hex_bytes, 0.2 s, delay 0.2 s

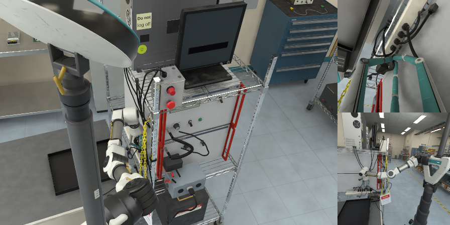R -72 1484 1314, 19 98 8, 90 -20 38, 6, tips 0 -9 198, 9 -1 198, -3 9 198. Base. Camera 1608, 4 67 74, 100 -6 0

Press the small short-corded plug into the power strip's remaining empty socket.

7EA7E284281A7E2818F58800800800800800800800800800800800800
